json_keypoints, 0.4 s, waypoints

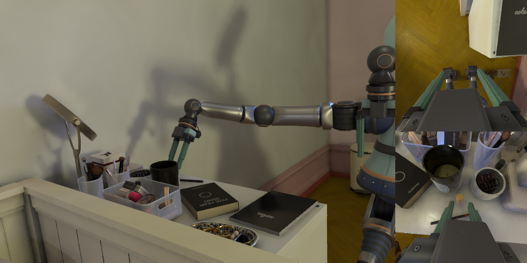R 485 -687 71, 58 1 -82, 2 -100 1, 34. L 410 -33 168, 0 0 -100, 0 -100 0, 80. Camera 1313 174 440, -73 -65 -21, -65 76 -9
{"right": {"points": [416.2, -687.8, 169.3, 484.7, -659.8, 70.9, 485.8, -714.2, 71.3]}, "left": {"points": [409.8, -32.6, 288.0, 410.0, -82.7, 168.0, 409.7, 17.3, 167.9]}}

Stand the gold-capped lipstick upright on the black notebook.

{"right": {"points": [440.8, -690.0, 133.2, 509.3, -662.2, 34.9, 510.4, -716.5, 35.3]}, "left": {"points": [409.7, -32.6, 288.2, 409.9, -82.8, 168.2, 409.6, 17.2, 168.1]}}
